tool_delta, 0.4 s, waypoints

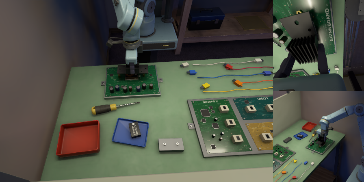R -30 483 533, 0 100 0, 1 0 100, 51. Camera 570, -2 79 61, 100 3 0

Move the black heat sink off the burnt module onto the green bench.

R397486490500500551490
